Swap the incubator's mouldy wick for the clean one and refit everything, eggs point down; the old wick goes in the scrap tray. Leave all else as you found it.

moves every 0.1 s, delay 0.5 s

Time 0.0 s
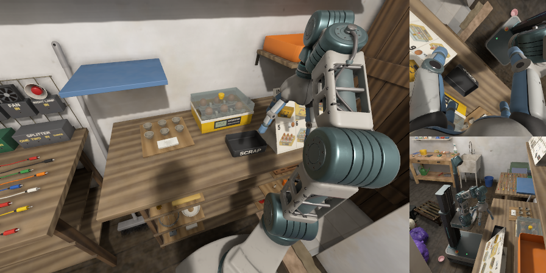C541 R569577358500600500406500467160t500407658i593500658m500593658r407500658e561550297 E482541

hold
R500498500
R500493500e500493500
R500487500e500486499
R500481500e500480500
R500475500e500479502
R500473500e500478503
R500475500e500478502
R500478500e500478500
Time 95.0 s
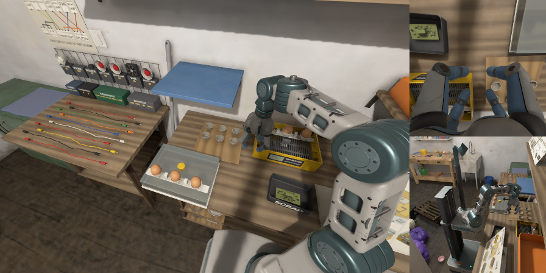C548 R550630360501600500453500588058t500462657i539500657m500538657r462500657e577554294 E518548

R449500480
R447500482500500501500
R446500485
R447500486
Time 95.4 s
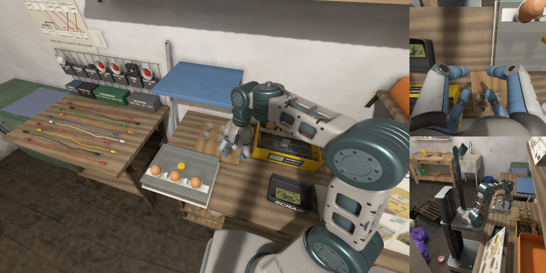C548 R529630350500600500453500588058t500462657i539500657m500538657r462500657e570553292 E518548

R447500487
R447500489
R450500491
R459500494
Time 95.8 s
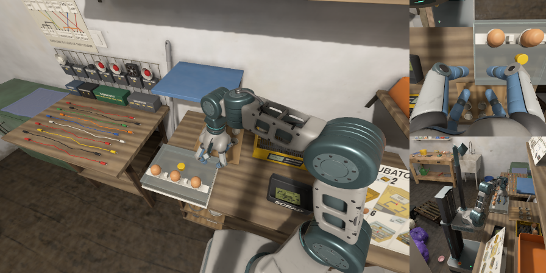C548 R507630341500600500453500588058t500462657i539500657m500538657r462500657e561555294 E518548

R471500496
R486500498
R496500499
R500500500501500500500
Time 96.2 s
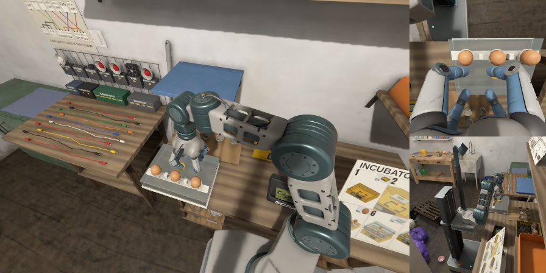C548 R485630335500600500453501588058t500462657i539500657m500538657r462500657e546558298 E518548

hold
hold
hold
R500503493
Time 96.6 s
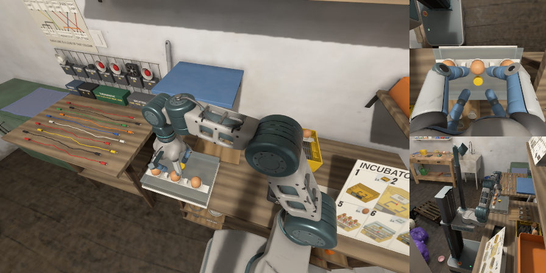C548 R472630333500600499453501588058t500462657i539500657m500538657r462500657e536561301 E518548

R498509488499499501500e503504496
R498519490
R500529497
R500534500500500500500
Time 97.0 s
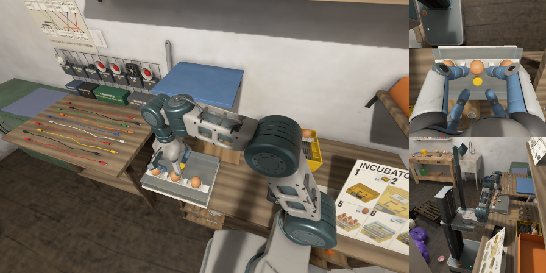C548 R472630333500600500453500588058t500462657i539500657m500538657r462500657e536561301 E518548

R500533500t500504500i496500500m500496500r504500500
R501527499t500504499i494500499m500495499r506500499
R500521500t500503500i496500500m500497500r503500500
R500512500t500505499i493500498m500493498r507500498
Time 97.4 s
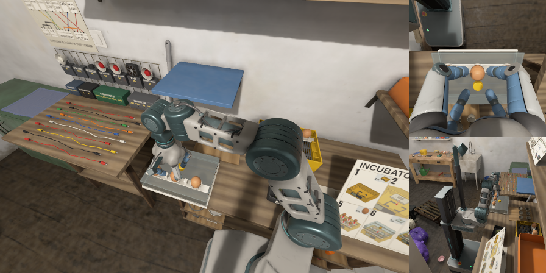C548 R471634330500600500453500588058t500462657i539500657m500538657r462500657e536562300 E518548

R500504500t500499500i501500500m500501500r499500500
Rt500504499i492500498m500493498r508500498
Rt500503501i498500501m500498501r502500501
Rt500503501m500498501
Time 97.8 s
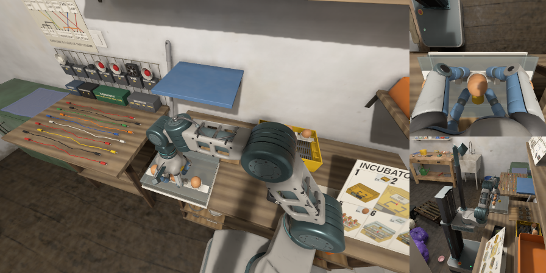C548 R471648329500600500453500588052t500464657i536500657m500535657r465500657e535565300 E518548

Rt500503501i503500501m500504501r496500501
Rt500505500
Rt500505500
Rt500503499i495500499m500495499r506500499
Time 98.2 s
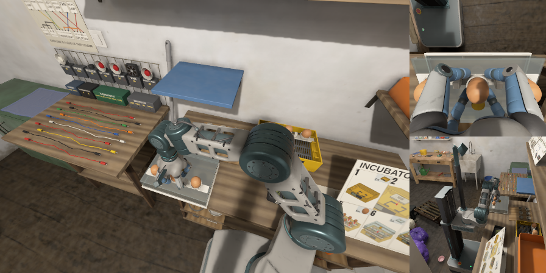C548 R471651329500600500453500588047t500466657i532500656m500532656r468500656e534566300 E518548

Rt500507496i485500495m500485495r516500495
Rt500512494i478500491m500477491r523500491
R500496500t500513494i480500491m500477491r521500491
R500480500m500478491
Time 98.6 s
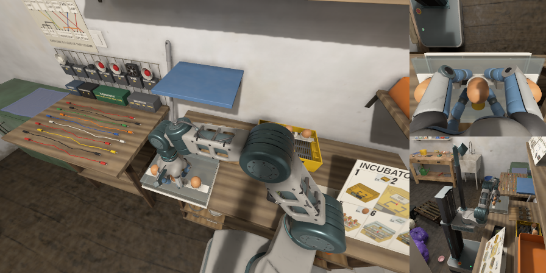C548 R471651329500600500453500588043t500472658i532500657m500534657r467500657e534566300 E518548

R503464501m500479491
R519465506
R537477512501500500500
R548490516501500499500
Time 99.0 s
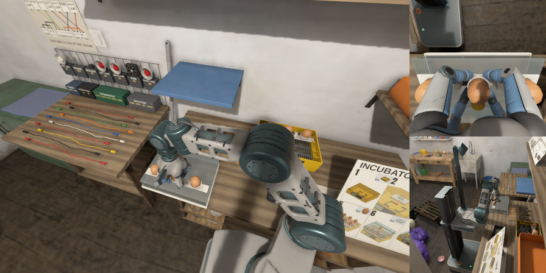C548 R471651329500600500453500588038t500474656i528500656m500531657r471500657e534566300 E518548

R551497516501500499500
R551501517501500499500
R551501517502500499500
R552501516e527497490
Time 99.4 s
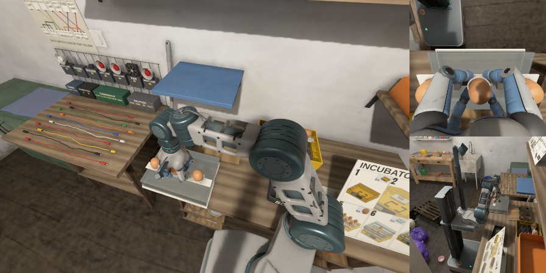C548 R476639331499600500453500588038t500474656i528500656m500531657r471500657e539562299 E518548

R551502516501500499500
R552502516501501499500
R551502518502501499500
R551502517t500511495i481499492r520499491
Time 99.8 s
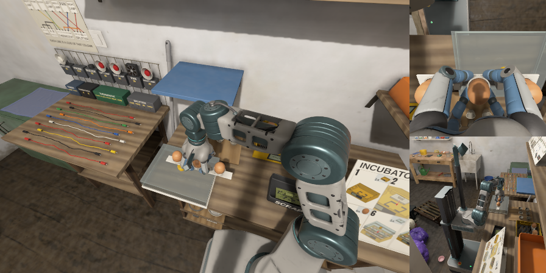C548 R497638339500600502452498588038t500474656i528500656m500531657r471500657e552557296 E518548

R551502516501500499500i481499492r520499491
R551501517501500499500i481499492r520499491
R551501517502500499500i481498492m500478491r520498491
R551502517i481498491r520498490
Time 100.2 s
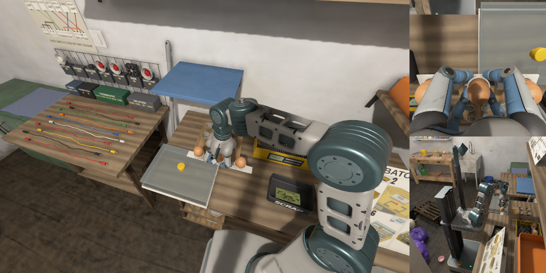C548 R519639346501600504453497588038t500474656i528500656m500531657r471500657e564555292 E518548

R551502516i481498491r520498490
R551502517502500499500i481498491r520498491
R551502517i481498491m500478490r520498491
R550501516i481498491r520498491
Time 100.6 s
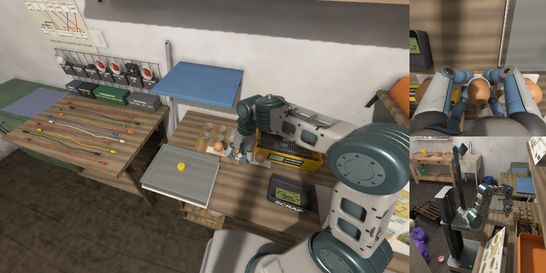C548 R541640354501600506453496588038t500474656i528500656m500531657r471500657e573554290 E518548

R551501517502501499500i481498491r520498491
R551502517i481498491r520498491e516508506
R551502516502500499500i481498491r520498491e517510508
R550504516i481498491r520498491
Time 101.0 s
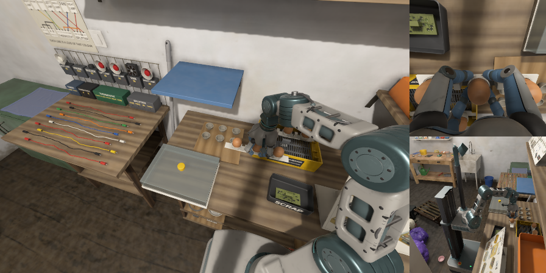C548 R562642361502600508452494588037t500474656i528500656m500531657r471500656e580554290 E518548

R546505515i481497491r520497491
R536505512502500499500i481497491r520497491
R525504509i481497491r520497491
R513501504i481497491r520497491
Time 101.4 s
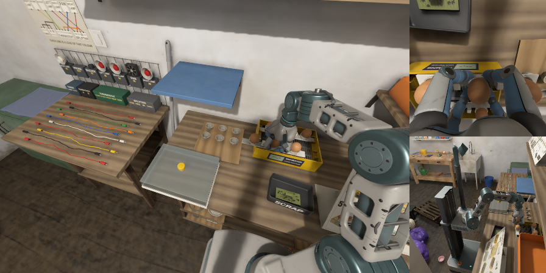C548 R584642369502600509453493588037t500474656i528500656m500531657r471500656e586556293 E518548

Ri481497491r520497491
Ri481497491r520497491
Rt500510496i481497491r520497491
Ri481497491r520497491
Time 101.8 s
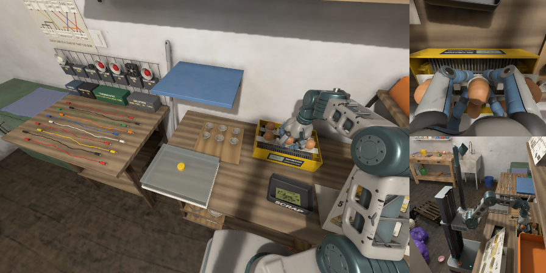C548 R601645375503599511452492587037t500474656i528500656m500531657r471500656e593560298 E518548

Ri481497491r520497491
Ri481497491r520497491
Ri481496491r520496491
Ri481496491r520496491
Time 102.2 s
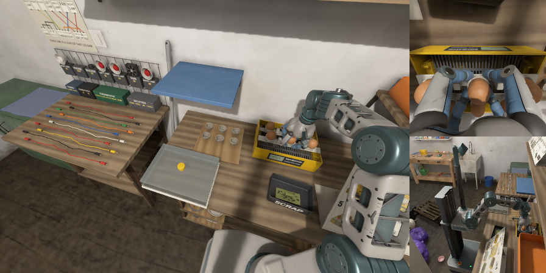C548 R604645376503599512452491587037t500474656i528500656m500531657r471500656e594561299 E518548

Ri481496491r520496491
Ri481496491r520496491
R501500499500500501500i481496491r520496491
R501502499500500502500i481496491r520496491
R501507499i481496491r520496491
R501510499i481496491r520496491
R500510499i481496491r520496491
R500507498i481496491r520496491
